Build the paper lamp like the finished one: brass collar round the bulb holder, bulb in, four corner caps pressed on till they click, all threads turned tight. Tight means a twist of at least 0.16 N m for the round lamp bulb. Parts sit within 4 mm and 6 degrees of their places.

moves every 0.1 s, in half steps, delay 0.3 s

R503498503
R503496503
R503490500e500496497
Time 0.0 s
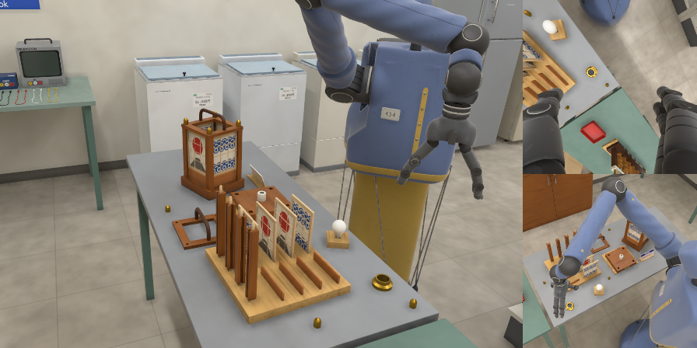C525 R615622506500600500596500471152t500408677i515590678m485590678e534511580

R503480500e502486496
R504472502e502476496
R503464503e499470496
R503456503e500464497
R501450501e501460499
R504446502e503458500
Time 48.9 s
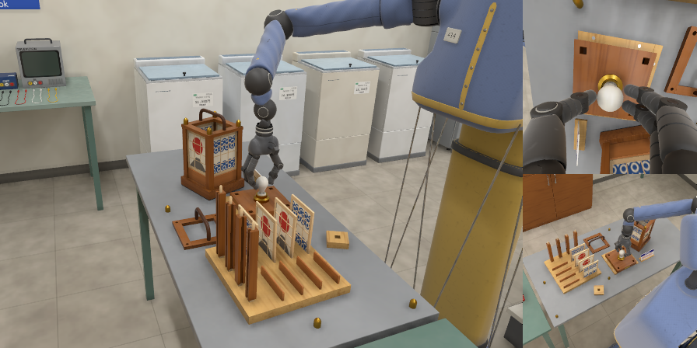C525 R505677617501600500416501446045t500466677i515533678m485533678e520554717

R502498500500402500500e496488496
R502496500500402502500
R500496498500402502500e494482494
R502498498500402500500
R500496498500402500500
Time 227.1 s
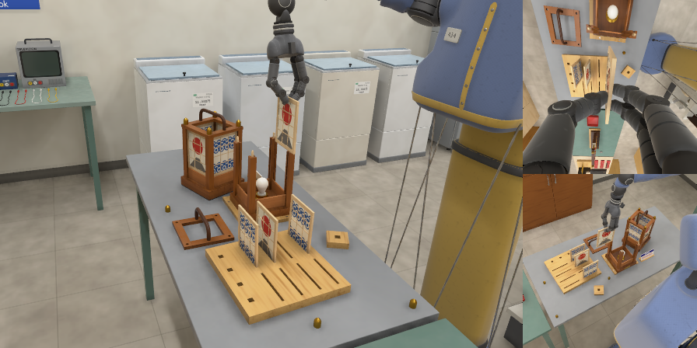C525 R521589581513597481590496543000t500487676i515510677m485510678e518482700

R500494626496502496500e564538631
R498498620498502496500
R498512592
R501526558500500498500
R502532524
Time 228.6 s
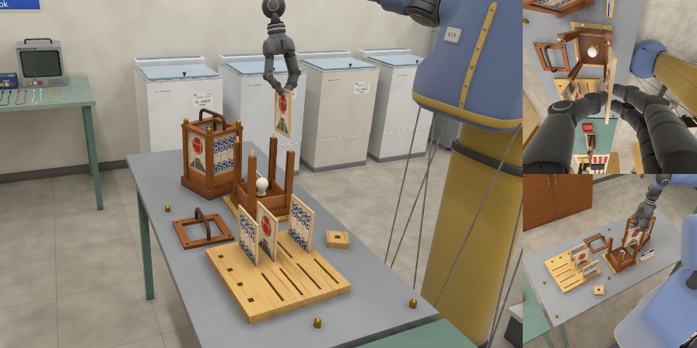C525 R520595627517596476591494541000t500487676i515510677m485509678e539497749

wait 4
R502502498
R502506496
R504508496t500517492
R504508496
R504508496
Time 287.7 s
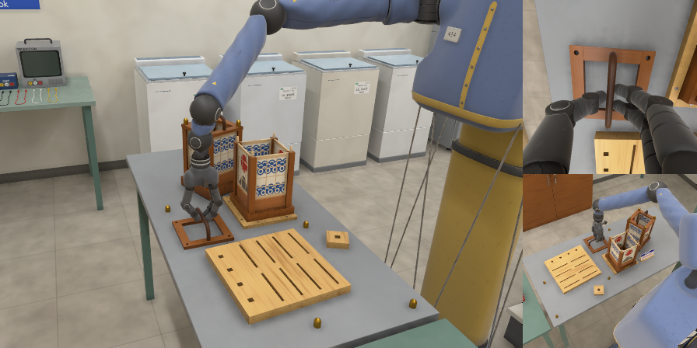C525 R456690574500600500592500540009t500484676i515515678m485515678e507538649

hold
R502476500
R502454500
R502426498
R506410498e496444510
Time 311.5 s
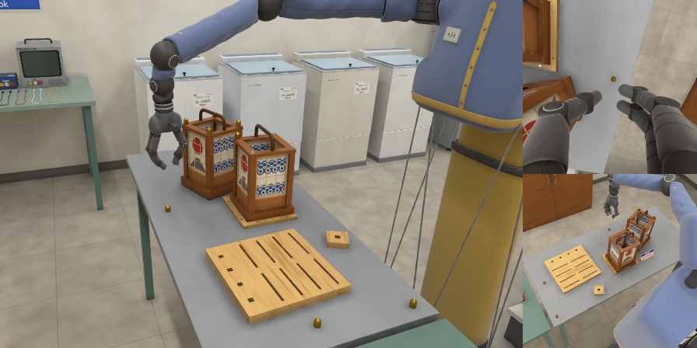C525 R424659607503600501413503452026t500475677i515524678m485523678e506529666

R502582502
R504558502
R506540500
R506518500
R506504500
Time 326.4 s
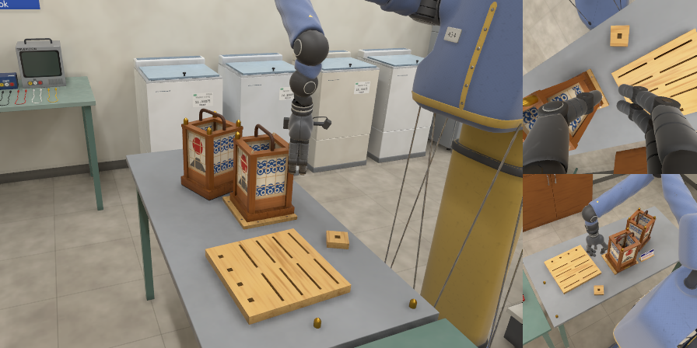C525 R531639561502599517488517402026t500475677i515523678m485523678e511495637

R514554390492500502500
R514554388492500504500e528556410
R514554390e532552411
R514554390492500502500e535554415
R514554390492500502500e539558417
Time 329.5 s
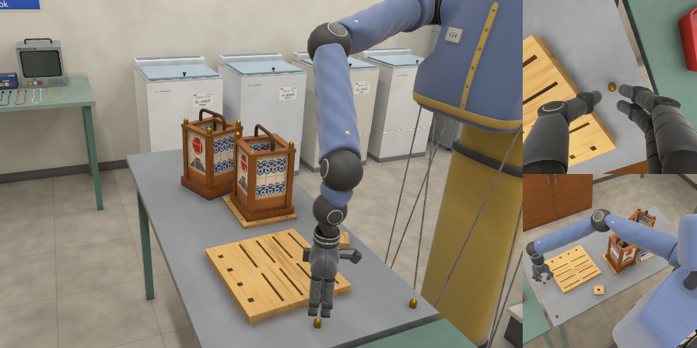C525 R541690470500600500488500401026t500475677i515523678m485523678e548548565

R504524500
R504514500
hold
R500496502
Rt500504500i500497500m500496500
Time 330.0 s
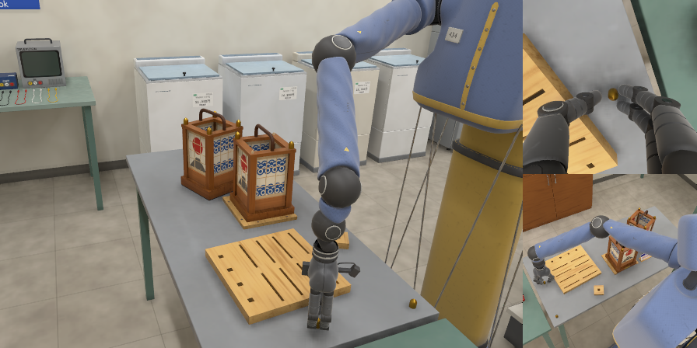C525 R541699470500600500488500401026t500475677i515523678m485523678e551556564

Rt500511500i500490500m500490500
Rt500503499i500499500m500498500
Rt500502500i500499500m500498500
Rt500503500i500496500m500496500
Ri500496500
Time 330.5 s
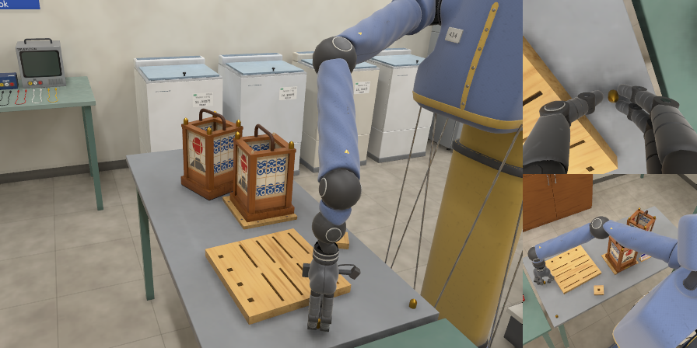C525 R541700470500600500488500401018t500479677i515520678m485519678e551556564

Ri500496500
Ri500499499m500499499
Rt500505498i500497499m500497498
Rt500508496i500494497m500494497
Rt500509496i500494498
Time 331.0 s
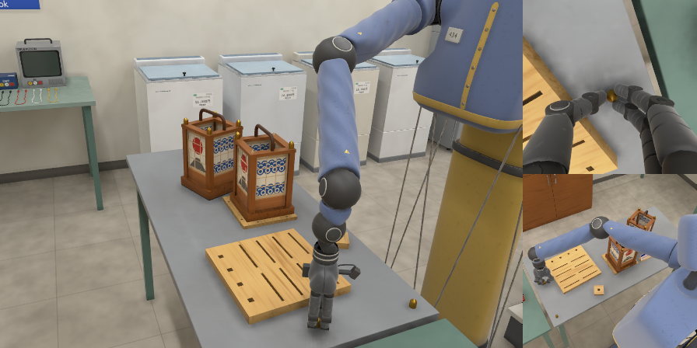C525 R541700470500600500488500401009t500484677i515516678m485515678e551556564

Ri500494498m500493498
Ri500494498
hold
hold
R502470500
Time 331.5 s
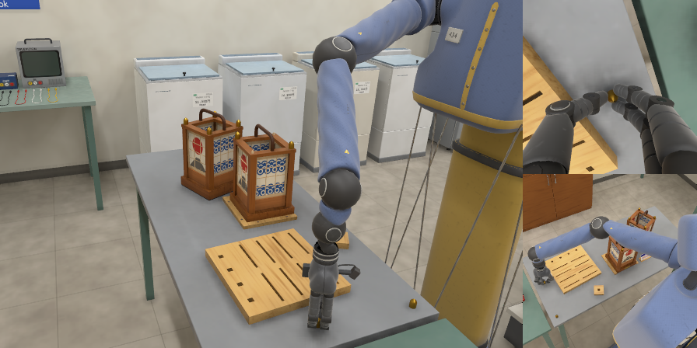C525 R541700470500600500488500401006t500486675i515515677m485514677e551556564

R502440502
R502406502
R504390510
R501382534
R503394564502498498500e437424563
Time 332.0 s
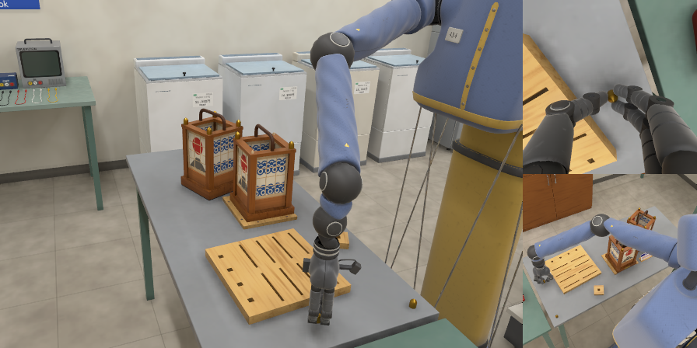C525 R541694470499600500488500401006t500486675i515515677m485514678e549552565

R502414594502496498500e429430585
R504436616502494498500e426446597
R504448626502494498500e430456603
R504450626502494498500e438454603
R504450622502494498500e444456605
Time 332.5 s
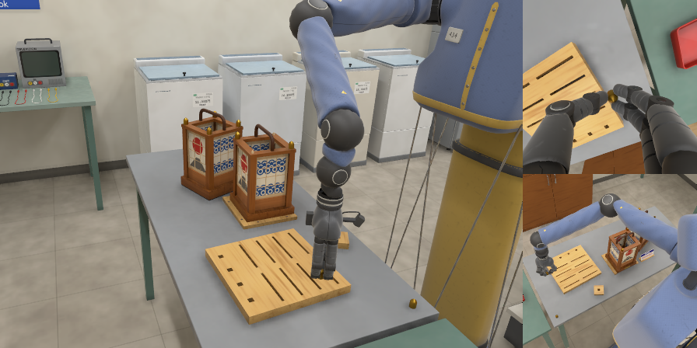C525 R541668482499600500490500401006t500486675i515515677m485514678e533532580

R506452624502496498500e452460605
R506450624502496498500e458462607
R504450622502494498500e464460607
R506452622504494498500e468464609
R504448624504494498500e474462612
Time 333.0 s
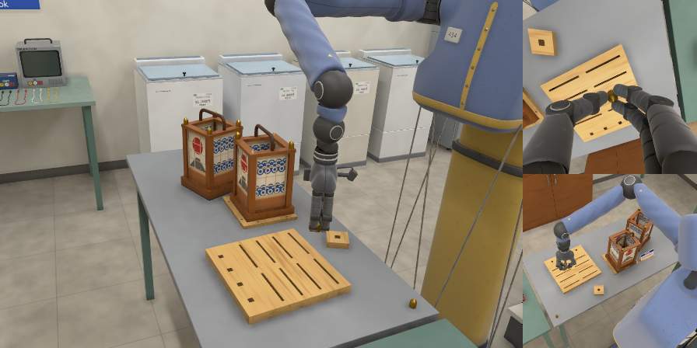C525 R542654514499600499495499400006t500486675i515515677m485514678e517519609

R500450624e480460614
R494452622502496498500e484460624
R486450620502494498500e490464626
R480450622502494498500e498466628
R474450620502494500500e504468632
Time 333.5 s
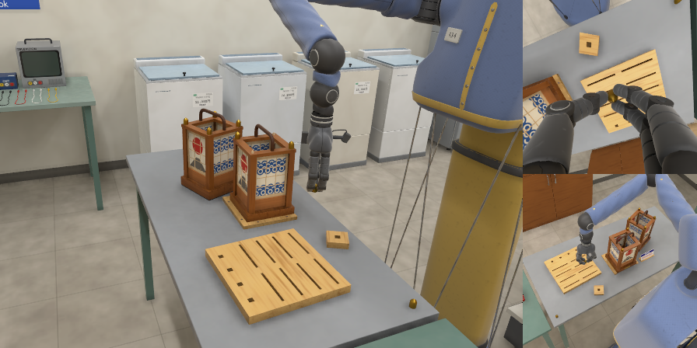C525 R541641547499600499500499400006t500486675i515515677m485514678e509508639

R470450618502494500500e510472638
R466450615e518472636
R464448615504496498500e524476638
R464448613502494498500e534476639
R462450613502494500500
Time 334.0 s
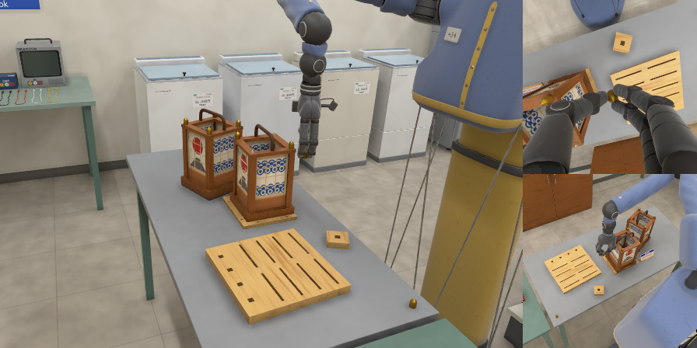C525 R535628578499600499505499400006t500486675i515515677m485514678e509498674

R462450615502494500500
R462450613502496500500e552496633
R464450613502496500500e558498627
R464454611502494500500e560508617
R466480605e556522607
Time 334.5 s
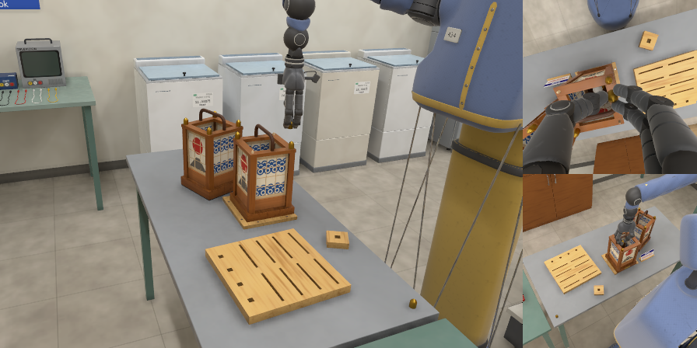C525 R524615609500600499510499400006t500486675i515515677m485514678e518492711

R468514593504496500500e545532587
R481548558e519538544
R492568522e498536510
R500576502502500502500e490532496
R504568496
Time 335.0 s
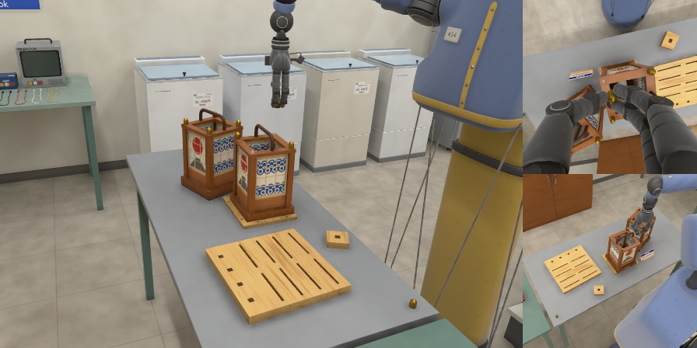C525 R515609638500600499514499401006t500486675i515515677m485514678e533496740

R506552498
R504534502
R504516500
hold
hold
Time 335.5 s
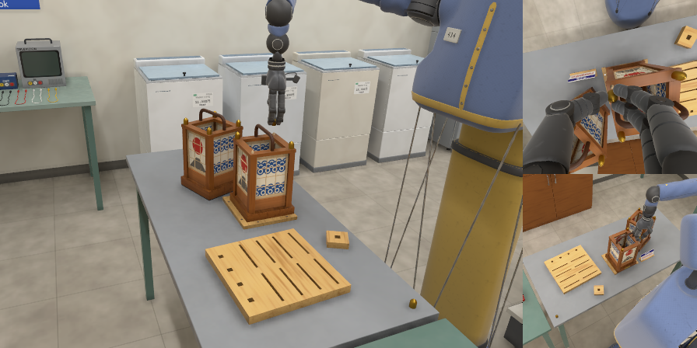C525 R514627640500600500515500401006t500486675i515515677m485514678e530503740

R502496498
hold
hold
hold
hold
hold
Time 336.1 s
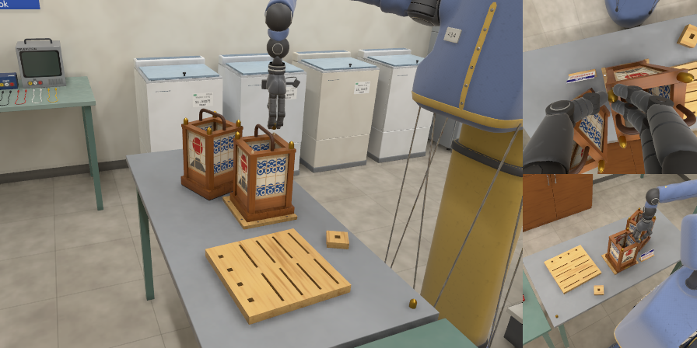C525 R514630641500600500514500401006t500486675i515515677m485514678e530504739

hold
hold
R504496496
hold
hold
R504496498
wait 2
R506498498
R508500498
R506504498
R504506498
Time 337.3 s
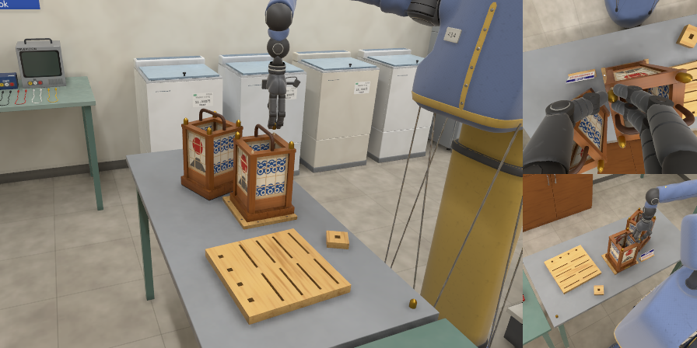C525 R514629640500600500514500401006t500486675i515515677m485514678e530504739

R502508498
R502508498
R504506500
R504506500
R504506498
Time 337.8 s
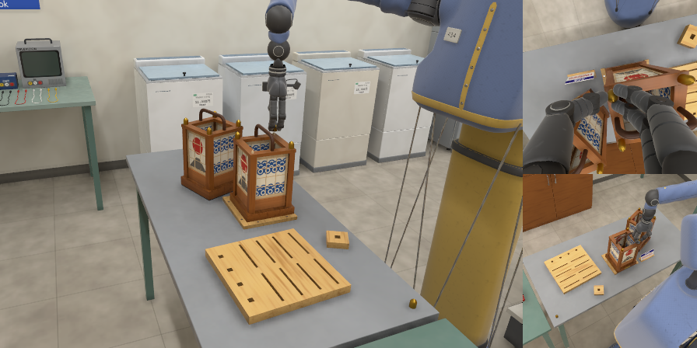C525 R514632640500600500515500401006t500486675i515515677m485514678e529505739

R504506498t500506498m500493497
R502502498
hold
hold
hold
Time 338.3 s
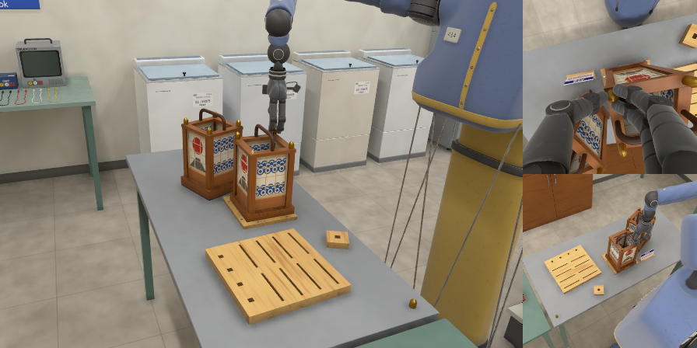C525 R514634640500600500514500401006t500486676i515514677m485513677e529506738

Rt500504499i500497499m500497499
Rt500501500i500499500m500500501
Rt500499500i500502500m500502500
Rt500497500i500503500m500502500
R504498498m500502499
hold
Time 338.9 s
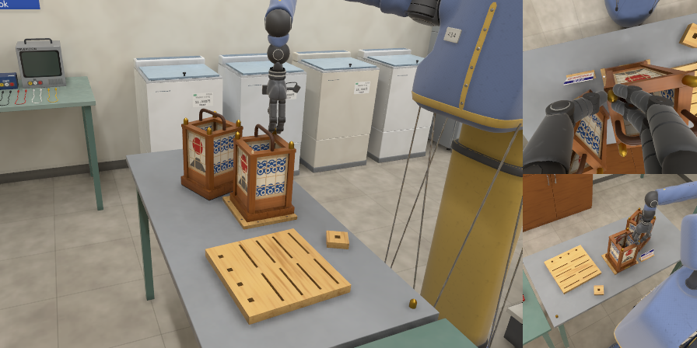C525 R514634640500600500515500401007t500485676i515515677m485514678e529507738

Ri500499500
Ri500499500m500501500
R504496500t500499500i500500501m500502501
R504494500t500498500i500501501
R502490498504500500500i500502500
R502486496510500500500i500501500e483482466
